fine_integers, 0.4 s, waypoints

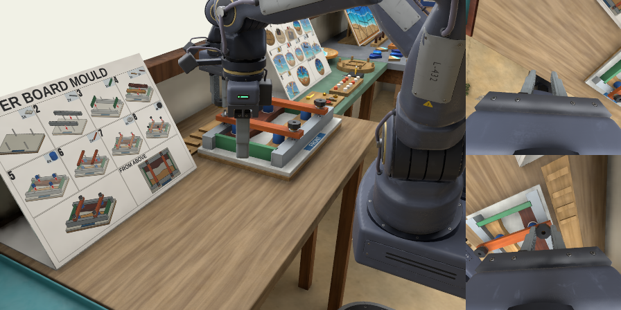R 569 -18 132, 0 0 -100, 96 -27 0, 29. L 331 298 192, 0 0 -100, 48 -88 0, 31. Base. Camera 5 892 515, 45 -77 -45, -86 -50 0
56933,-1804,13205,24984,19043,-26,2875,33077,29831,19219,30403,7815,-2,3073,0,0,0

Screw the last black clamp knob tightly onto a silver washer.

56837,-2431,12905,25004,19015,-26,0,33066,29830,19221,30401,7816,0,3073,14,3,-3
